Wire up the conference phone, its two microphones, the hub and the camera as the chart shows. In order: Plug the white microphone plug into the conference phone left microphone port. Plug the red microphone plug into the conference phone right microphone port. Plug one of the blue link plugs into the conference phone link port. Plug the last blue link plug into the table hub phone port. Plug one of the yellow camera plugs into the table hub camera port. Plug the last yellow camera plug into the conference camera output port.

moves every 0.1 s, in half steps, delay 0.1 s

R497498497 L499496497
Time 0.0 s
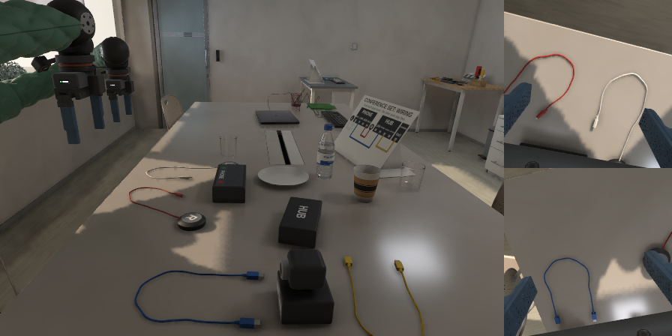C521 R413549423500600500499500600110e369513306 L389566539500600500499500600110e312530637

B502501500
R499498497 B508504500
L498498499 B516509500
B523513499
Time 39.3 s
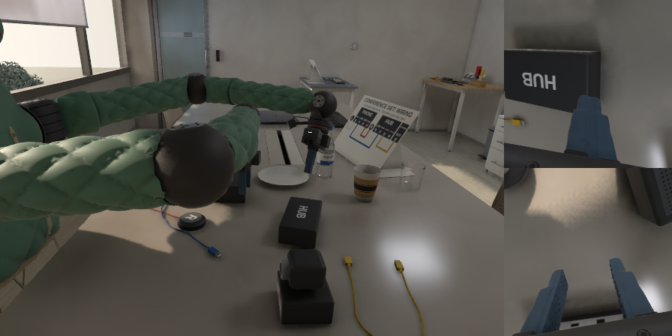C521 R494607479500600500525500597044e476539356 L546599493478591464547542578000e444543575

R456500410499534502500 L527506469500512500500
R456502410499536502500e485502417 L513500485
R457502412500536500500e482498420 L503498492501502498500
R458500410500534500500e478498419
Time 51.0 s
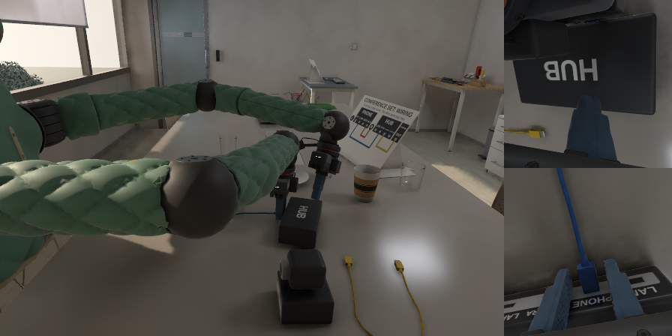C521 R522624473500600500527500596034e477551356 L546609470476591466553542574000e455547561

R491452501 L510454514502500501540
R487422500 L515438513502494501540
R488410492502498501500 L515442505504486499525e511480478
R492414466504494499500 L515464486506474500500e509482478
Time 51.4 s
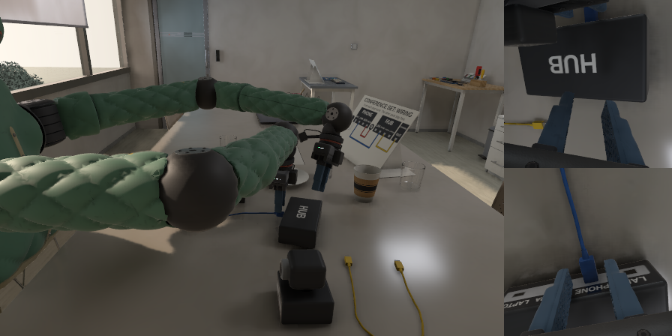C521 R521616474500600500527500596034e477546355 L549601472476591466551542575039e455544560

R498428436509492499500 L513488468507466498500e515490475
R503442415513490498500 L508508458509464499500
R506446407515490499500 L507506460509464499500
R504448404515488499500e477500404 L506506462509462499500
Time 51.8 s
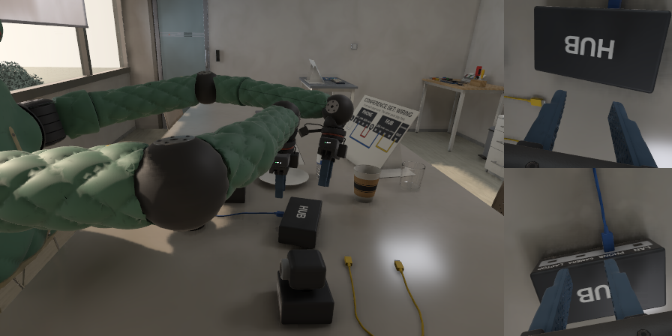C521 R521601463501600506522494597034e474540341 L552598467484593466534538586044e456539558

R503450408513488498500 L505504466507462498500
R504448406513488498500 L504504463507462498500e516490470
R504450404515488499500 L506506464509462499500
R504450404515490499500 L506504462509464499500
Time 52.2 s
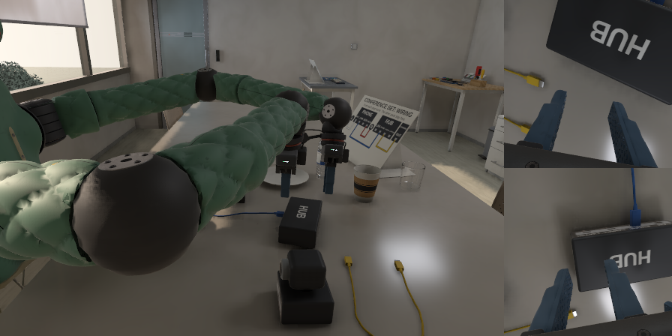C521 R522590443502599517513483598034e468539319 L553600460493595468509532594044e457536556

R504450406515490501500 L506508462509464499500
R505450409515488501500 L506506464509464499500
R504450406515488499500e463516429 L506506464509462499500e522486453
R504448406515488499500e461512432 L506504464508462501500e521486450
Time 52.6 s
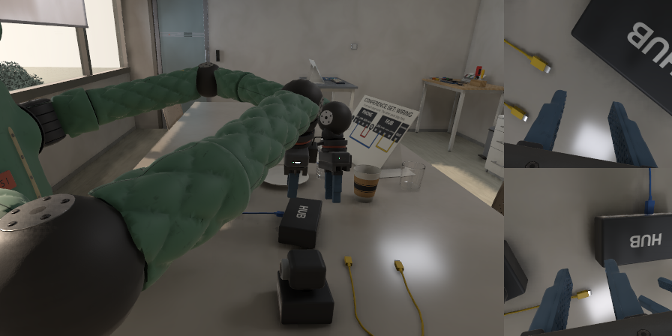C521 R523580424500596528506473596034e460541300 L555602452502597474484526595044e459532550

R504446406515488499500 L504504461508462501500e525490445
R504454413513490500500 L504506463508464503500e522494446
R502454417513490500500 L504506463506464502500e523494444
R500464437508492501500 L505506466505464504500
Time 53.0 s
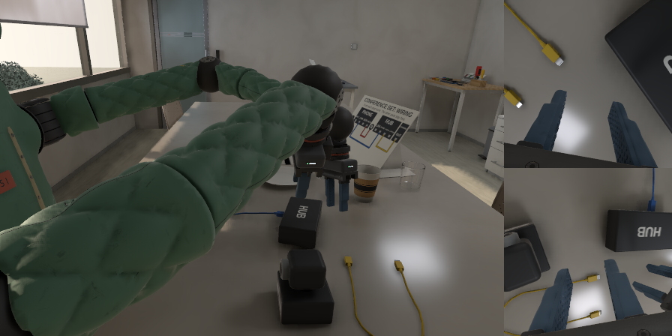C521 R525570404499593538497462593034e450542285 L556603444507598481458520589044e462527542

R499474458506494500500 L502506467507462504500
R499488483 L502504467507462504500
L502504467504462506500
L503504465504464506500e521502435
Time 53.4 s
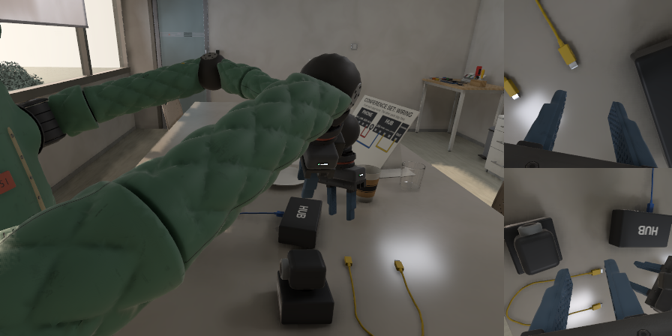C521 R525565394497590542493457590034e445544279 L557605437508599488435514575044e465524532

R499496504 L501506465504464506500
L501504465506464506500
L501506466506462506500
L501504466504462506500
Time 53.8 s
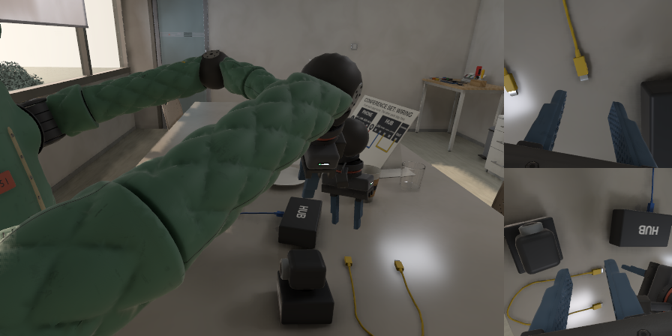C521 R525565394497591542493458590034e445543279 L558607429506600493417508555044e468522521

L502504467504464506500e518514432
L502506467504466506500e517514430
L500504468504468506500
L499502477503474503500
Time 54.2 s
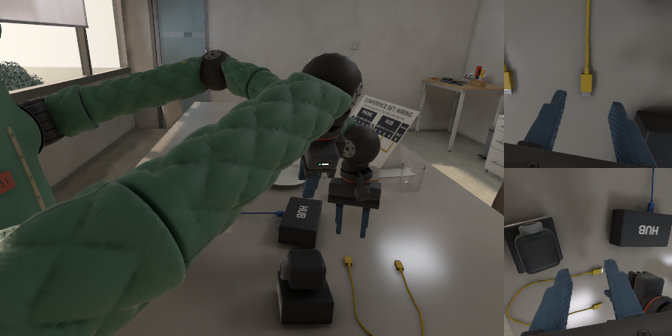C521 R525565394497591542493458590034e445543279 L559609422502600498405503532044e470521510

L499500485503482503500
L499498496
L498498499500498500500
hold
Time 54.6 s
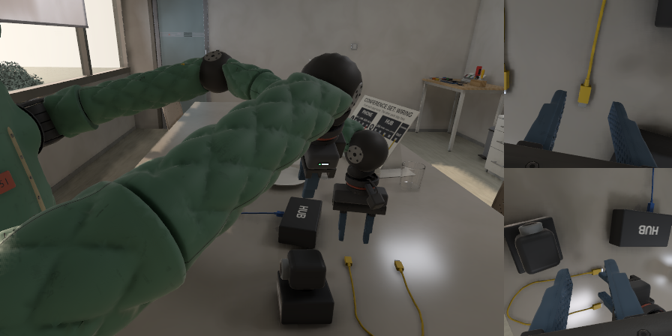C521 R525565394497591542493458590034e445543279 L560610418499600500402499518044e471522504

hold
hold
hold
R497498503 L497498503
R496496505 L498498506
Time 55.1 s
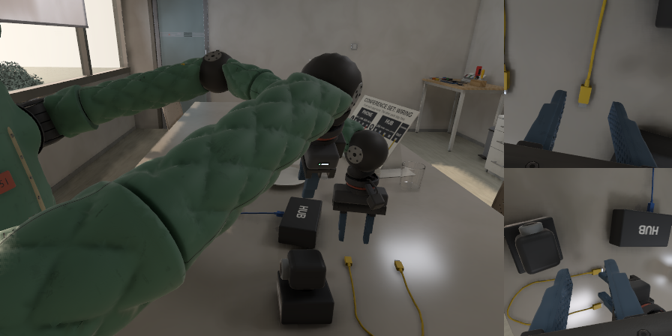C521 R525565394497591542493458590034e445543279 L560610418500600500402500518044e471522504

R496496505
hold
hold
hold
L497516508500498500490
